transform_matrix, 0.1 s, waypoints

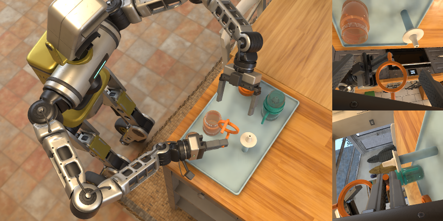R 572 -14 128, 79 61 -6, -7 0 -100, 8. L 557 95 205, 12 -63 -77, 94 -18 29, 110. Base. Camera 658 -483 1334, -23 37 -90, 89 45 -5
right matrix: 0.604 -0.068 0.794 0.572 -0.796 -0.005 0.605 -0.014 -0.038 -0.998 -0.057 0.128; gripper: 0.008
left matrix: 0.322 0.939 0.121 0.557 0.758 -0.179 -0.627 0.095 -0.567 0.294 -0.770 0.205; gripper: 0.110
base: 0.000 0.000 0.000

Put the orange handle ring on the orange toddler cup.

right matrix: 0.605 -0.067 0.793 0.572 -0.795 -0.006 0.606 -0.014 -0.036 -0.998 -0.057 0.128; gripper: 0.000
left matrix: 0.172 0.979 0.113 0.564 0.758 -0.058 -0.650 0.083 -0.629 0.197 -0.752 0.203
